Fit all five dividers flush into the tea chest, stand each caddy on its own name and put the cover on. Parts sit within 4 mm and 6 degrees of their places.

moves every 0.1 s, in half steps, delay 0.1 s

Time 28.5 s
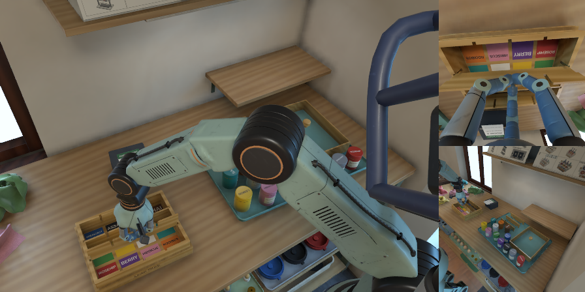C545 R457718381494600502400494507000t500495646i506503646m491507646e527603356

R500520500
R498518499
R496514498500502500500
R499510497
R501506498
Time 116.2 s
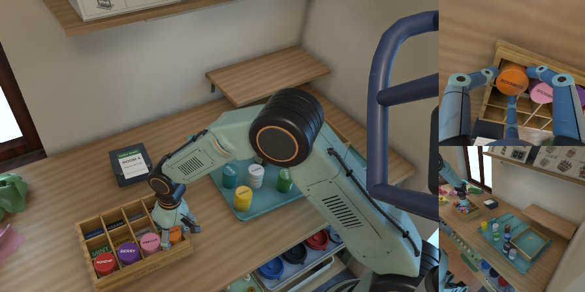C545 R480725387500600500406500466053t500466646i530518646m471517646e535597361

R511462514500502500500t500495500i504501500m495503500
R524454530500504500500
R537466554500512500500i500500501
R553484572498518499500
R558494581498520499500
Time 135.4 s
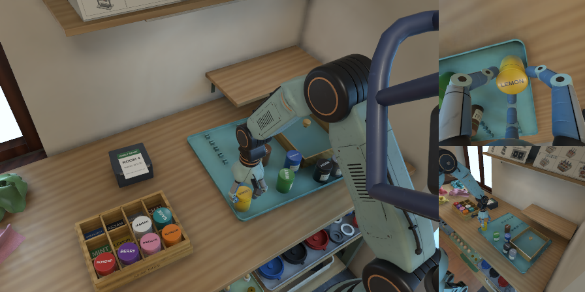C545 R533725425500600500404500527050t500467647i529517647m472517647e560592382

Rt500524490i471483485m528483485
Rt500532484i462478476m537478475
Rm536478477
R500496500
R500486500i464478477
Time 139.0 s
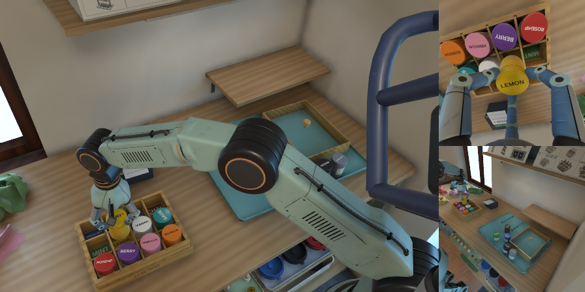C545 R445707385500600500404500527046t500470646i527517646m474516646e522612358

R500536500
R500536500
R500550500
R499564502
R500554500
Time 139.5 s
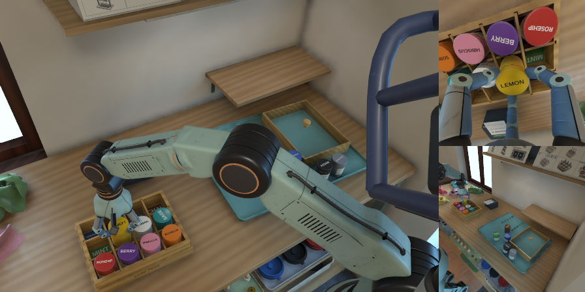C545 R445717385500600500404500527046t500469646i528516646m474516646e519616358

R500532500
R500512500
hold
hold
R500500500498500499500t500523491i472482485m528482485
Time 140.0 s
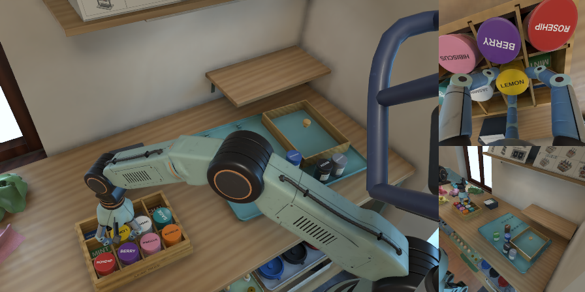C545 R445725385500600500404500527046t500469646i528516646m474516646e518620359

Rt500508498i490493497m510493497
Rt500499500i501500500m499500500
R501498498t500497500i502502500m497502500
R501488498t500496500i504503500m496502500
R504476502t500492500i506504500m493504500
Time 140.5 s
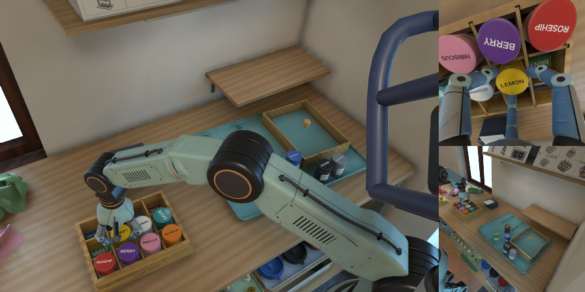C545 R445724385500600499404501527053t500466646i530518646m471518646e518620359

R520462509i505503500
R540454518t500496500i503501500m496502500
R567464532
R588482544
R596496546
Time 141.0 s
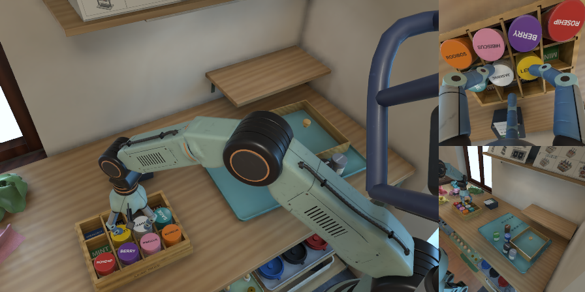C545 R459715392500600499404500527065t500460646i535520646m466521646e527607362

R597498547
R596500546
R597500548
R595500548
R593500547503500499500
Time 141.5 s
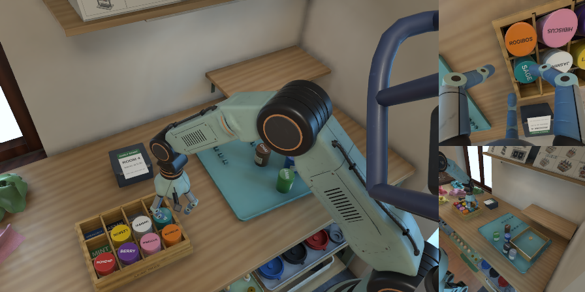C545 R485715405500600499404500527065t500460646i535520646m466521646e541595368

R596500546
R597500547
R597500547
R597500548
R594502545
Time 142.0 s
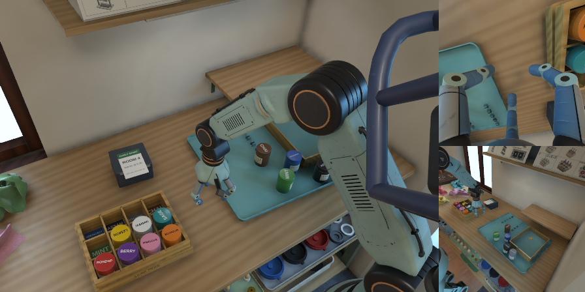C545 R511715417499600499404500527065t500460646i535520646m466521646e554589374

R596500546
R599500547
R599500547
R597500548
R593500547
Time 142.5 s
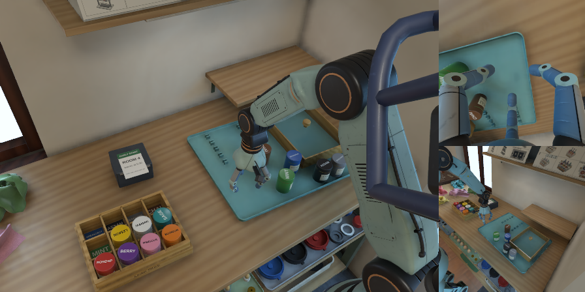C545 R535715429499600499404499527065t500460646i535520646m466521646e564587378

R597500547
R596500546
R590500543
R583502540
R567510532
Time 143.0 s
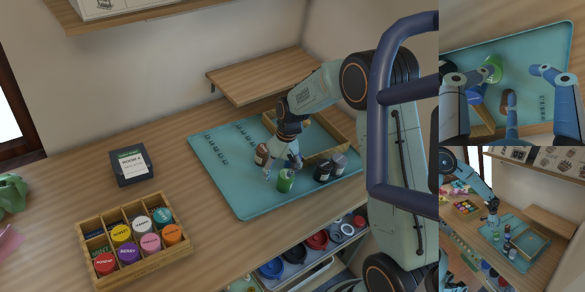C545 R560715441499600499404499527065t500460646i535520646m466521646e575587385

R550518525
R526522514
R509518504
R500510500
R500504500
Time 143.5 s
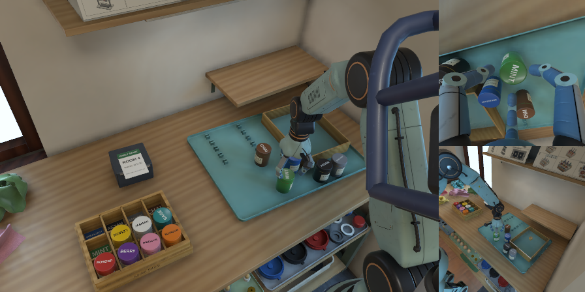C545 R569719446500600499404500527065t500460646i535520646m466521646e580591390

hold
hold
R497508497t500505500i496498500m504497500
R495516496
R497524497t500505500i496498500
R500526500t500505500i496498500m504498500
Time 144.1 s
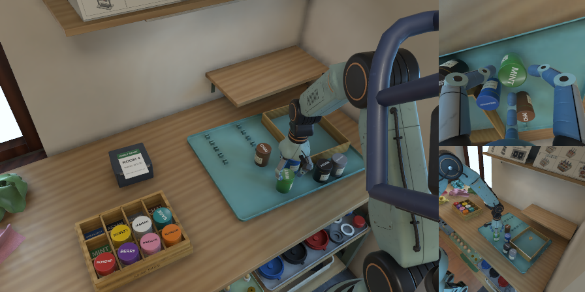C545 R569722445500600500404500527057t500464646i532519646m469518646e579592391

R500522500t500505500i496498500m504498500
R500512500t500505500i496498500m504498500
R500506500t500499500i501500500m504498500
Rt500506498i493495498m507496498
Rt500518493i478487490m521487490
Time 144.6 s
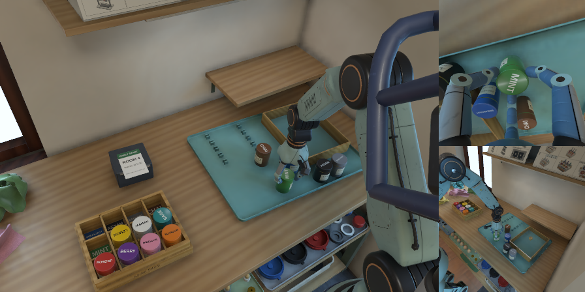C545 R569726445500600500404500527049t500468646i529517646m473516646e579594393

Rt500529487i465480480m533481481
Rt500531485i463479477m535479478
R500498500
R500486500t500529486m535480478
R500468500
R501442498
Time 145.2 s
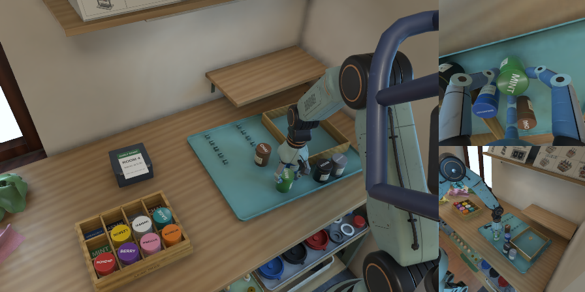C545 R569724445500600499404500527046t500470645i528517646m474515645e579592391

R499418497
R489408495
R473414488
R443444472
R415478459
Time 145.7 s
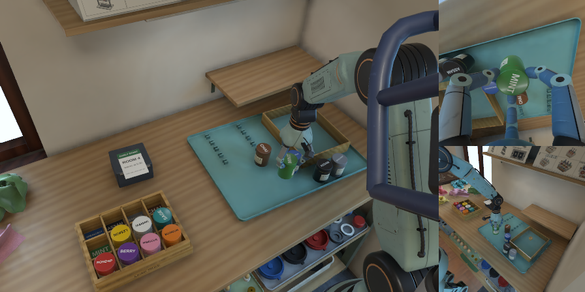C545 R565703443500600500404500527046t500470645i528517646m474515645e579582379

R401494453
R401498453
R402500451
R402500451
R401500453
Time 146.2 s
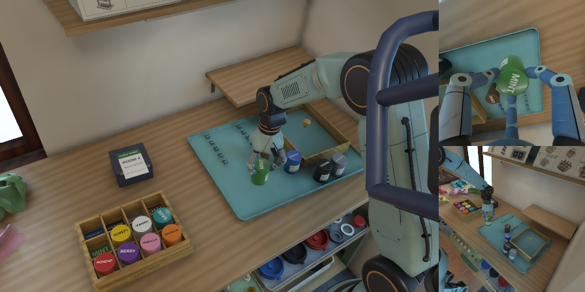C545 R538701430501600500404501527046t500470645i528517646m474515645e569581372

R401500453
R400500450
R402500451
R401498453
R401500453
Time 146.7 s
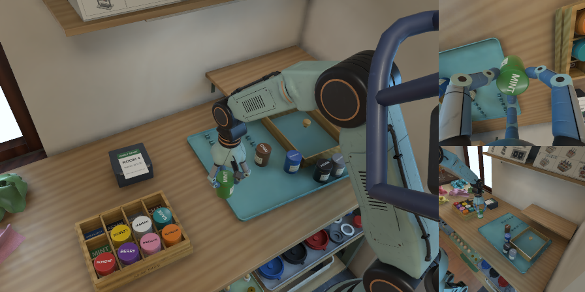C545 R511701417501600500404501527046t500470645i528517646m474515645e557584368

R403500453
R402500451i464477477m536481478
R403498453
R403500453
R403500452
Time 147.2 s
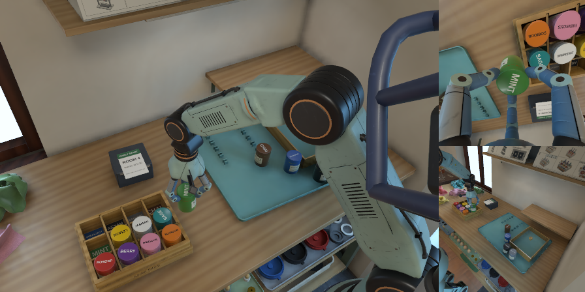C545 R487701405501600500404501527046t500470645i528516646m474516645e546589364

R402498451
R403498453
R403500453
R399500452
R403500453497500501500
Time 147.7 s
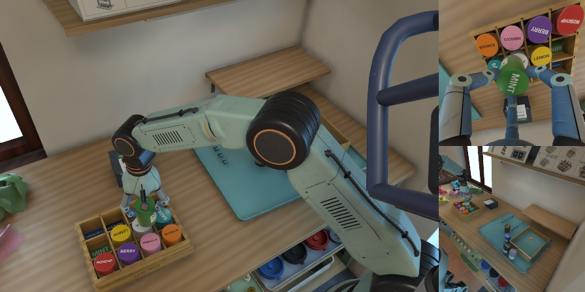C545 R457701390501600500404501527046t500470645i529516646m474516645e528603359

R407500453
R413500458
R426502464
R443506472
R467512485
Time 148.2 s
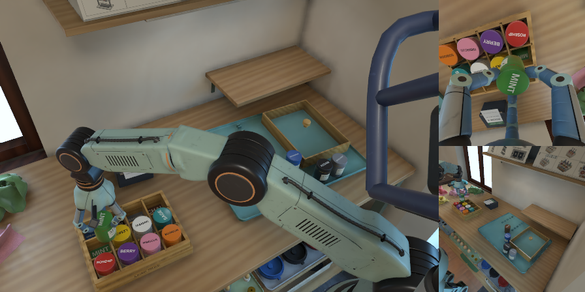C545 R435702379501600499404502527046t500470645i529516646m474516645e515622354

R485516493t500529487i463479477m534480478
hold
hold
R500500500
hold
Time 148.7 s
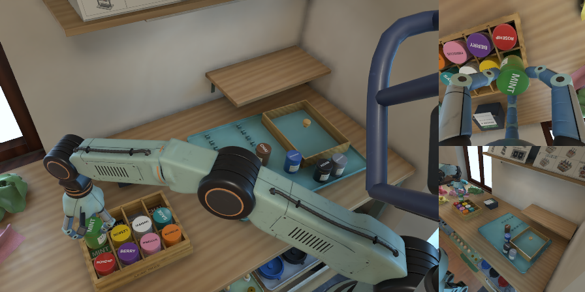C545 R432704377501600499404501527046t500470645i528516646m474516645e514625354

hold
R499508502
R500516504
R501528503
R500534500
R500536500
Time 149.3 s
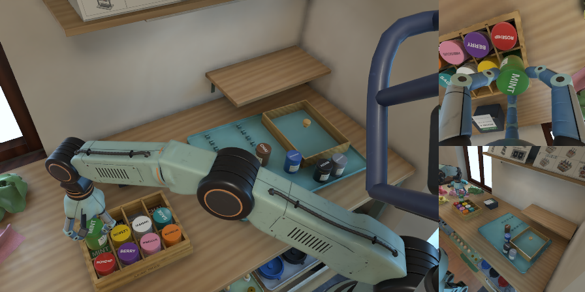C545 R432707378501600499404501527046t500470645i528516646m474516645e513627354

R499534502
R500550500
R498566499
R500556500
R500530500
